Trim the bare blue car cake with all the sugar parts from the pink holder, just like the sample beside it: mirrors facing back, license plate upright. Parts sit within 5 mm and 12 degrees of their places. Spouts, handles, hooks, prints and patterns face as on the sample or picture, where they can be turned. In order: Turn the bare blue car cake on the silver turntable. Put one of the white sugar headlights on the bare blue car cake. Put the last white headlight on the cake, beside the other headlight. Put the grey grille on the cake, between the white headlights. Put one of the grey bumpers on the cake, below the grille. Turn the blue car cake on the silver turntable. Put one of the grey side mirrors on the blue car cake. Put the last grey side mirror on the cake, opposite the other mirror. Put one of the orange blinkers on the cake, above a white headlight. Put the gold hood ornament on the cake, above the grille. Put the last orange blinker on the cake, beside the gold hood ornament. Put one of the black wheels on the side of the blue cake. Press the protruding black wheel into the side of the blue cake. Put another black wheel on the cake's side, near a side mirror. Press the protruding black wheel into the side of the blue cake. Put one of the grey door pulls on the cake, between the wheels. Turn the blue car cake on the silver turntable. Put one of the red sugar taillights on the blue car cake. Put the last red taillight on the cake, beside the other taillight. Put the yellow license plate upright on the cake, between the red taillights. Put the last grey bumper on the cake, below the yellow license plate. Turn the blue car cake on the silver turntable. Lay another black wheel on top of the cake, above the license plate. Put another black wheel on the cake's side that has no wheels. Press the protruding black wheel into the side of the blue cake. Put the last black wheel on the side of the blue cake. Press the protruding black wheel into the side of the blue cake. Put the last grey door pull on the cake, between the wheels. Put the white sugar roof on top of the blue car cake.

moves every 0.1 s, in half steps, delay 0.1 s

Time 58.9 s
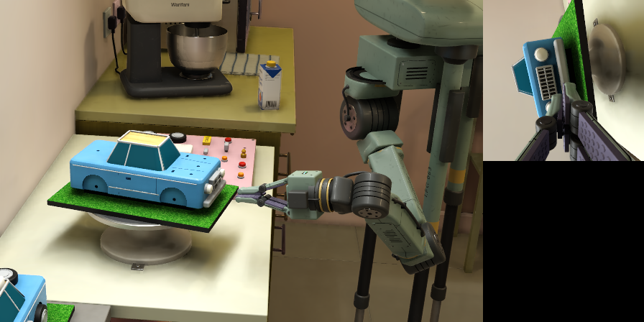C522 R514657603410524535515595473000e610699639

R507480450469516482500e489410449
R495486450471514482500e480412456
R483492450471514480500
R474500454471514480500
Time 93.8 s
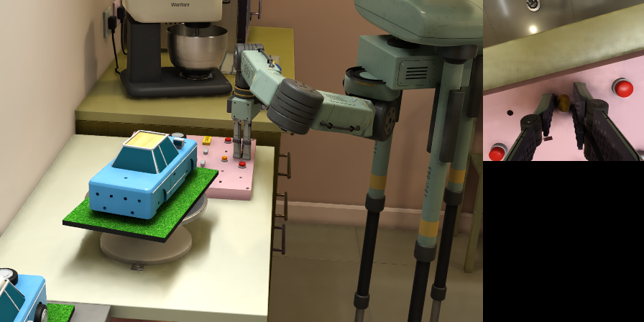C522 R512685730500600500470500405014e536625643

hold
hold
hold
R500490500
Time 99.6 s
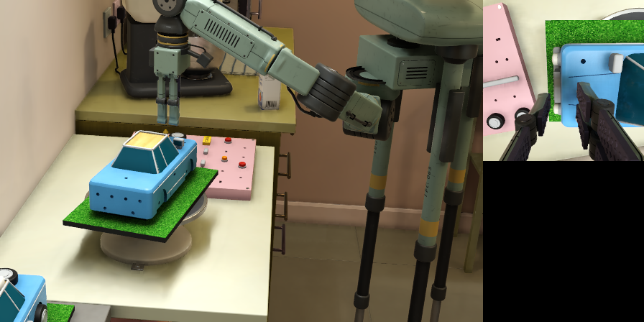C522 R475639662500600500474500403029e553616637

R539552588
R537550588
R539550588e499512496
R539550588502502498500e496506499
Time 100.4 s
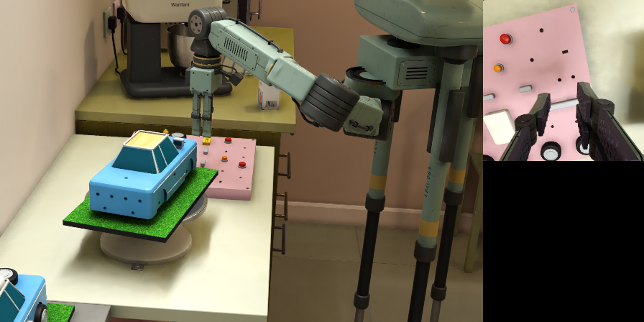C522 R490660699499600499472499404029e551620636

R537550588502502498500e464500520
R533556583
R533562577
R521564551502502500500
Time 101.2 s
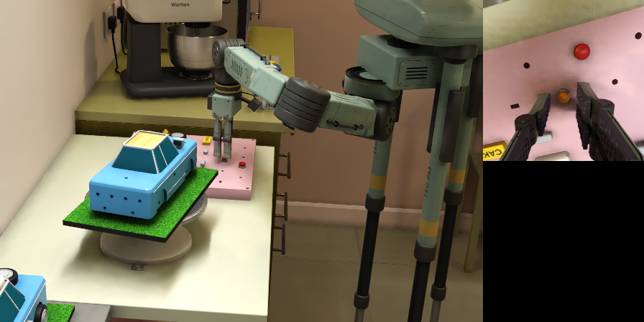C522 R500684722500600500470500405029e539624641

hold
hold
R500500500500500500471
hold
hold
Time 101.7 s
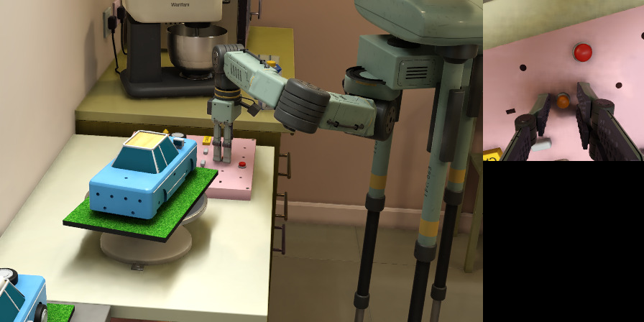C522 R500685722500600500470500405024e539624641

hold
hold
hold
hold
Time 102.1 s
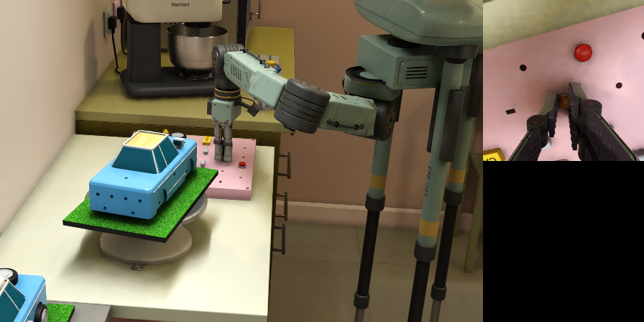C522 R500685722500600500470500405011e539624641

hold
R500496500
R500484500
R498468500
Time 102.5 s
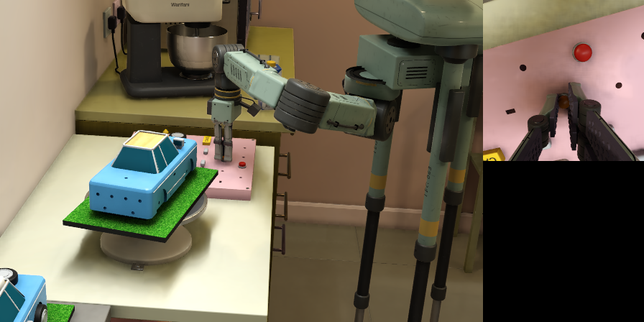C522 R500684722500600500470500405010e540624641

R498452491
R493438480
R488428457500498500500e535480488
R482428434e546482482
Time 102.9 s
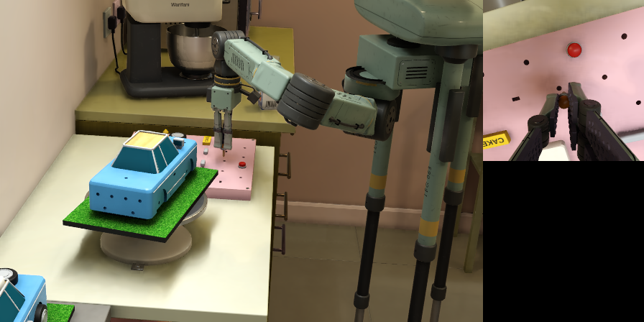C522 R499670717500600500471500404010e544620640

R476430418500498500500
R475436416
R474440410498498500500
R474446408e533494488
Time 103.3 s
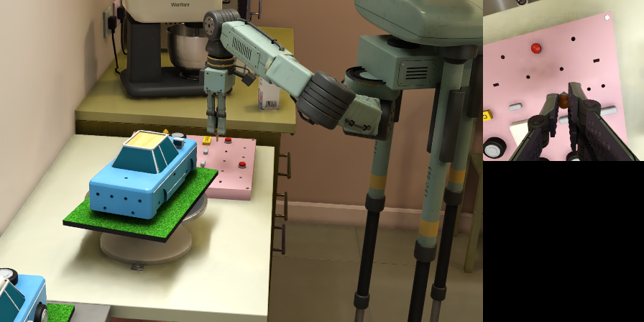C522 R494657701500600501472501404010e553619635

R473446405e530492491
R472450407498498500500e523494494
R473452405e517494497
R473454404e522478502
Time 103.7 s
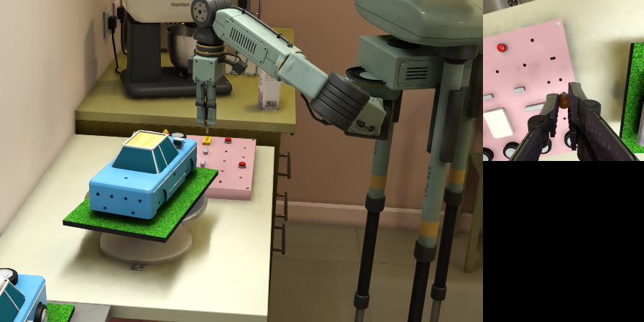C522 R488644678500600501473501404010e559618634

R471458403498498502500e523464508
R471460401e513472508
R471468403e497490506
R472478407500498500500e489498504
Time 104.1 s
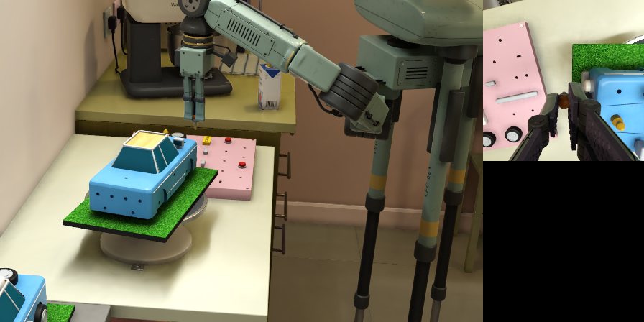C522 R482635656500600501474500403010e561613635

R479500435e492504501
R488516463
R495514485
hold
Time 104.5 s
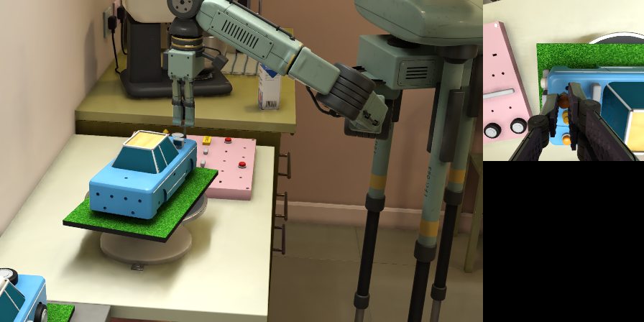C522 R479636647500600501475501403010e560614635

hold
hold
hold
R500508500
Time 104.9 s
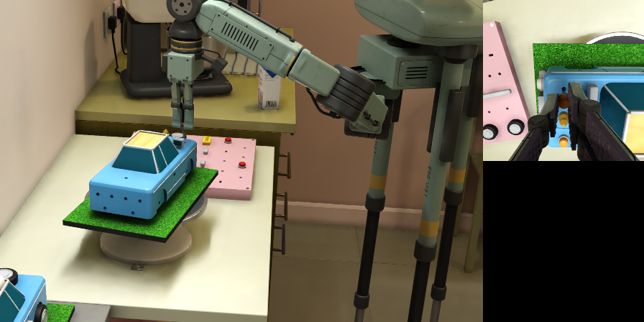C522 R479636647500600500475500403010e560614635

R500516500
R500516500
R500516500
R500516500
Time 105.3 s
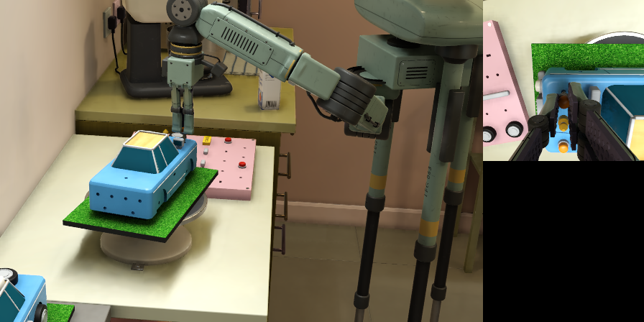C522 R479639647500600500475500403010e560616634

R500518500
R500520500
R500520500
R500518500
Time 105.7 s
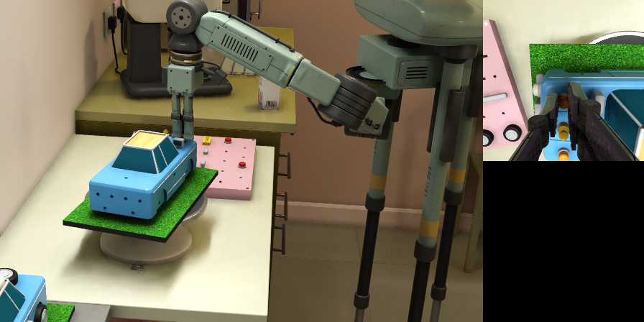C522 R479643647500600500475500403010e561619633

R500514500
R500512500
hold
hold
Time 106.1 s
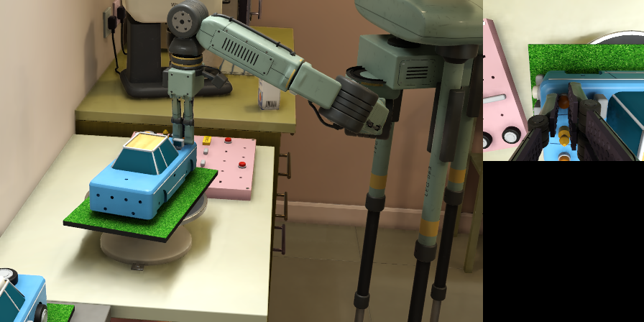C522 R480645647500600500475500403010e561620632

R498506498498500500500
hold
hold
R498504498
R498502498500498500510
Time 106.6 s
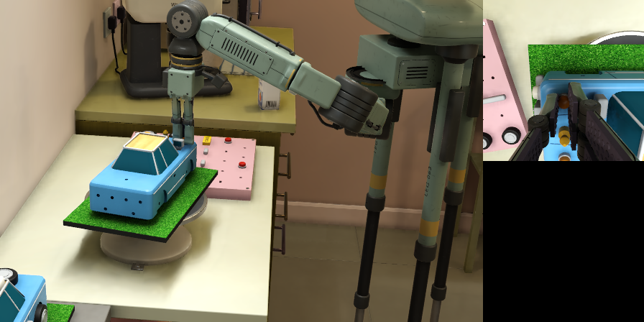C522 R480645647500600500475500403010e561619632

R498502500500498500508
R498502500
Re504494503
R500496500
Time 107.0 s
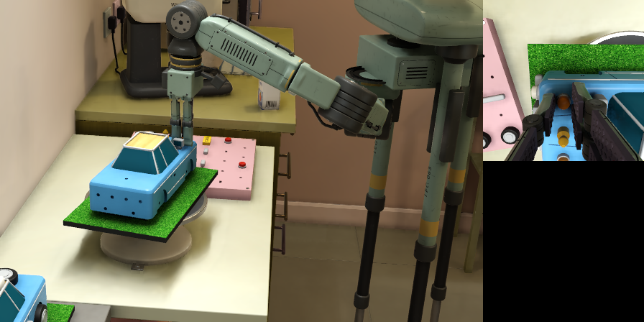C522 R479645647500600500475500403019e561619633

R500484500
R497470504500500500540
R487454524500502500540
R473448550500502500540
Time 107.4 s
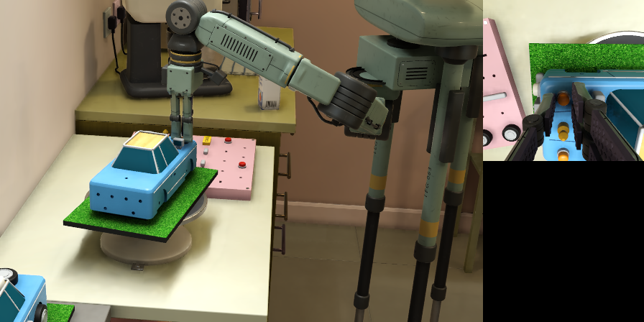C522 R479640647500600500475500403021e559616635

R463470570500502500540e451470534
R456498583500502500533e451482532
R454526585e449500525
R452542583500502500500e447512523
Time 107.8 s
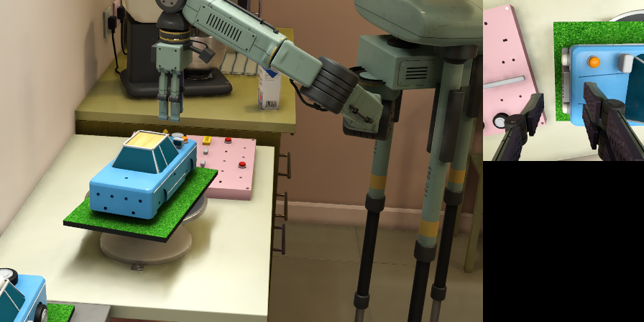C522 R470636663500600500474500404053e548612642

R451554576e449520521
R453562569500502502500e452524520
R450568562e452528520
R449570556e451530522
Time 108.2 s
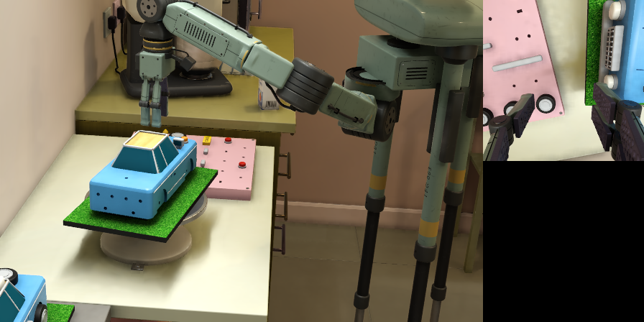C522 R459648680500600499472499404064e536617646

R451574548502502500500e453532522
R452580542
R460586531500502502500
R467588522500502502500
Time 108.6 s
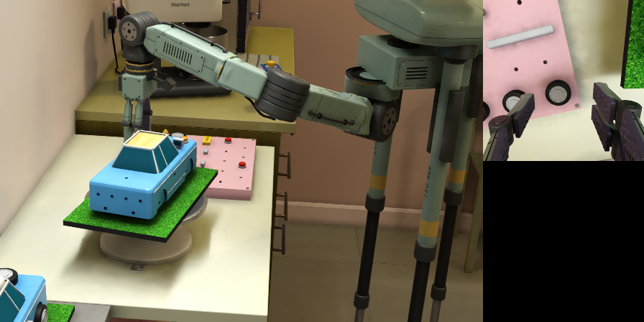C522 R447668691500600500471500404064e526626651

R480578511e486536499
R493564503e497526493
R500546500e504518491
R500530500e501514494
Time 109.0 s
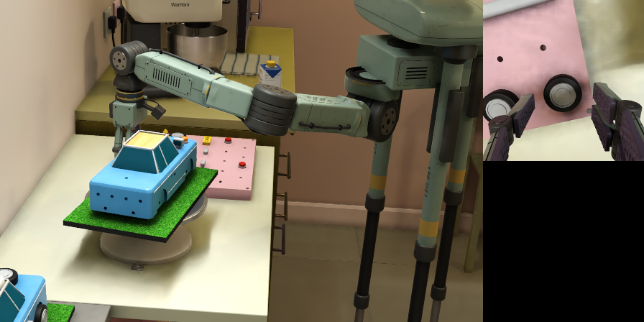C522 R445682692500600500471500404064e524632650

R500516500500502500500
hold
hold
hold
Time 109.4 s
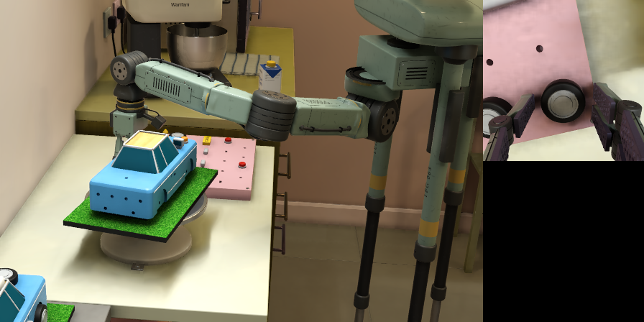C522 R445684692500600500470500405064e524633650

hold
R500500500500500500460
R500500500500500500460
R500500500500500500460
R500500500500500500460
R500500500500500500460
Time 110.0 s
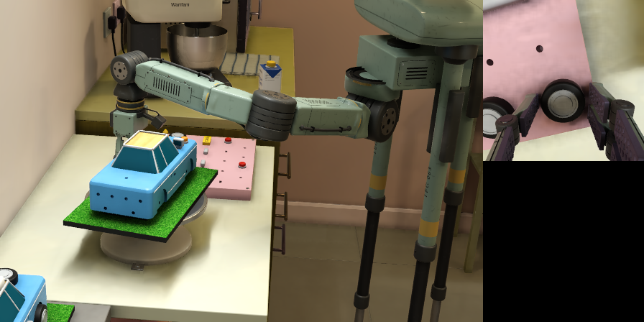C522 R445684692500600500470500405048e524633650

R500500500500500500490
R500500500500500500490
R500500500500500500490
R500498500
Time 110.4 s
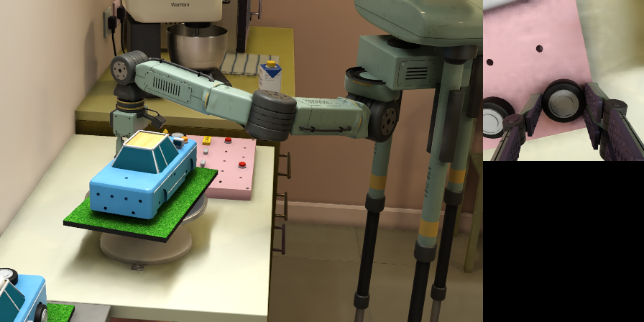C522 R445684692500600500470500405046e524633650

R500486500
R500468500
R500450500501500506500
R502436500502500511500
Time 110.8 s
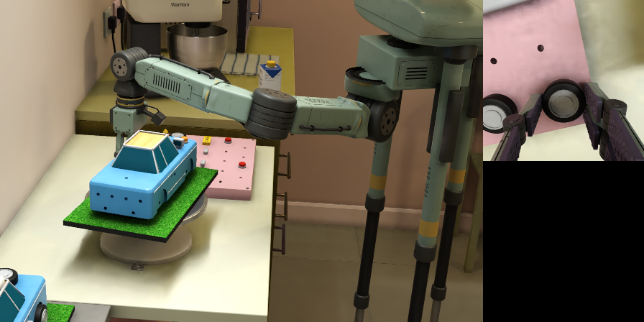C522 R445680692499600500470500405046e525631650

R506416499503502517500e531460485
R513402496504502523500e545454478
R520396493505502527500e556460470
R528400489505504527500e561470467
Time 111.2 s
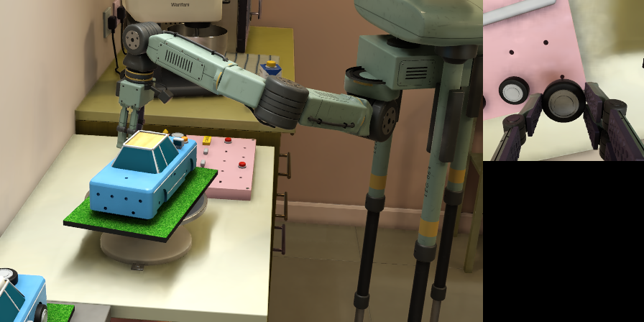C522 R447660692484599502469497405046e534622646

R540408481505504527500e570476462
R550414473505504527500e579484458
R558426462505502525500
R566438451505502525500
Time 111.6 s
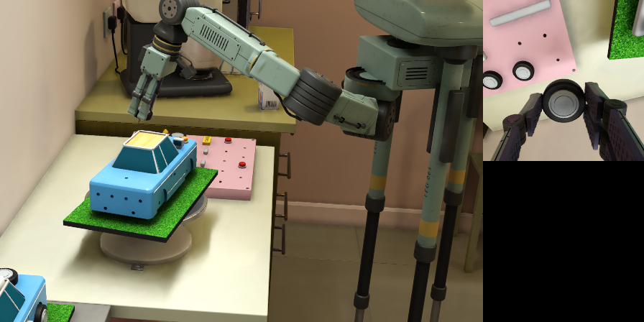C522 R456640687463593506468493406046e552619636

R568456439504504525500
R570468430503504527500e609548451
R571482424505504527500e614568454
R568494419505502527500e610582463
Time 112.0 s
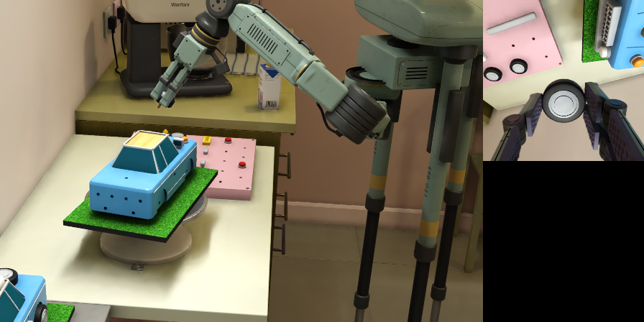C522 R472631673445583509467489406046e575629626

R562506416505502525500e602594474
R559514413505504525500e598602486
R555520412505504527500
R553524412505502527500
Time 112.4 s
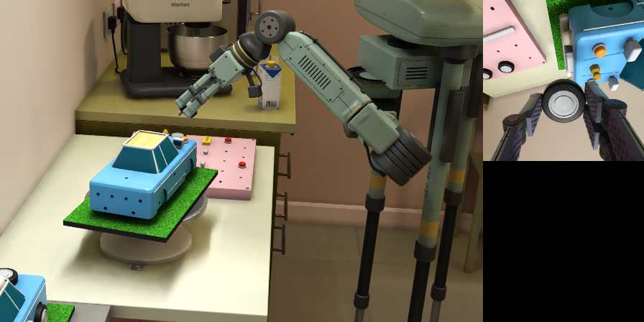C522 R487633652427567514468485406046e597652623

R547528413504502525500
R543532410504502525500e556610527
R539534408505504527500e544610535
R533536408505504527500e528600538
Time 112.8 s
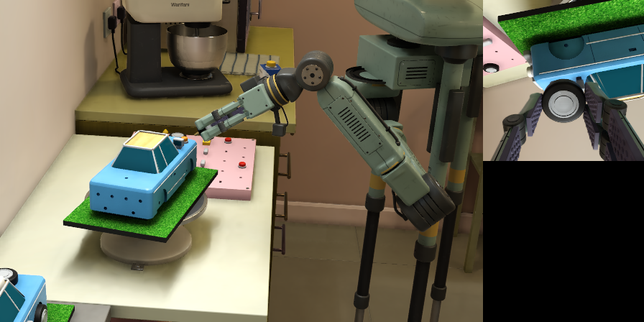C522 R497640633415550518469482407046e609677629

R527540407503502527500e515590537
R523542409503502527500e503582537
R515542409503502527500e492570533
R505544409504502525500e481556527
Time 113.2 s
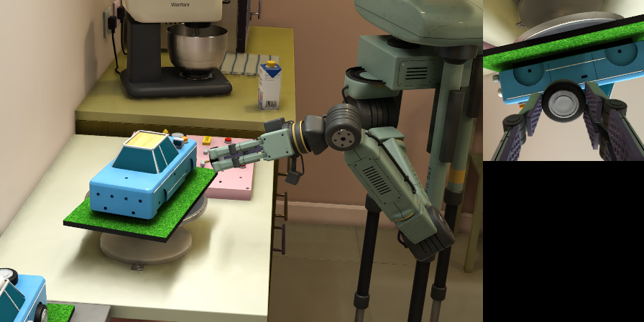C522 R502648615408532521471478407046e610696637

R487546414505502525500e468546519
R466546419505502527500e455536512
R439540446503502527500e445530510
R423528476504500523500e443526510
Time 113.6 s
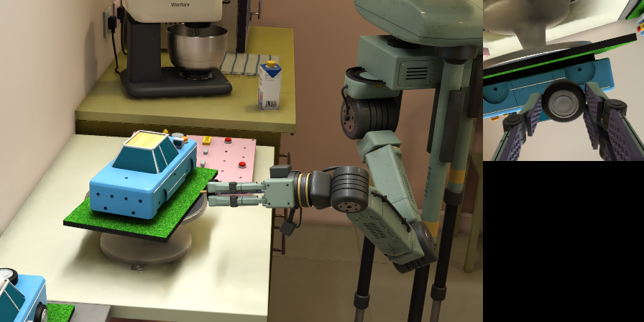C522 R498658596404512524473476407046e600704640

R434514496503500517500e456522508
R454506506502500513500e470516507
R480500507
R493498505500500502500
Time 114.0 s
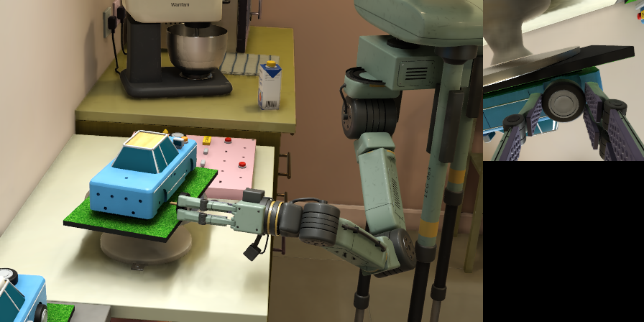C522 R486661595403500525476475406046e593707641

hold
hold
R493502503
R487504506
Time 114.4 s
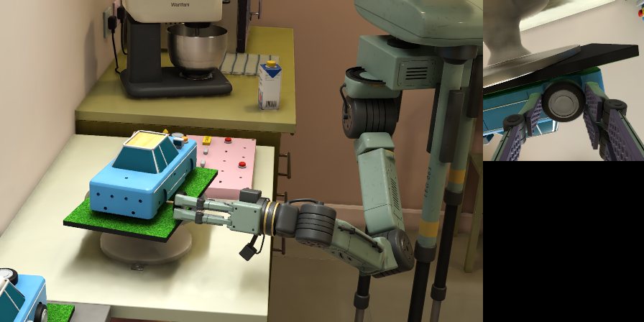C522 R484662596403500525476474406046e593707641

R482506507
R483504505
R485500503
R487500504
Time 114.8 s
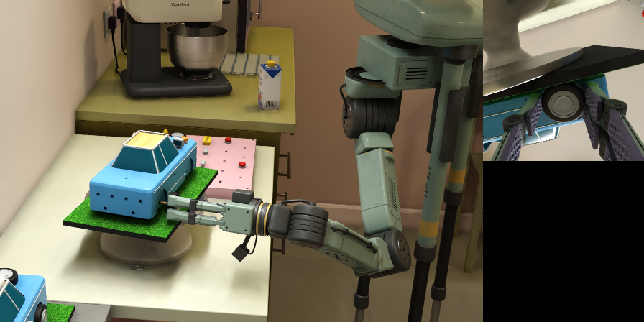C522 R481662597403500525476475406046e591708641

R489500504
R491500504
hold
R498498502
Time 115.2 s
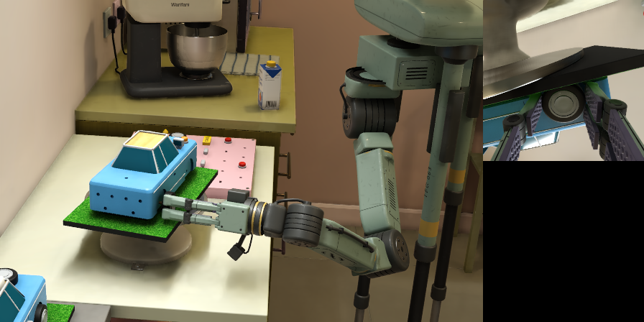C522 R480662597403500525476475406046e590708641

hold
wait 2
R498500500500500500510
R498500500500500500508
hold
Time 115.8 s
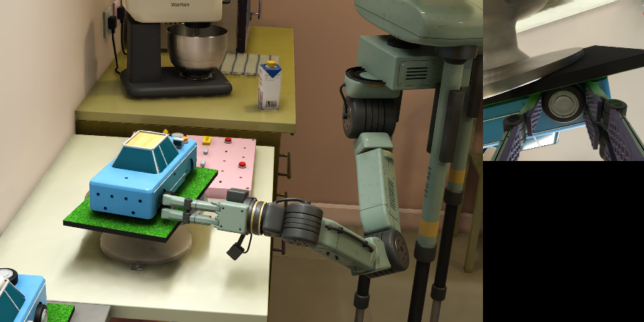C522 R479662597403500525476475406049e590707641

hold
R502500498
R513500496
R521500494
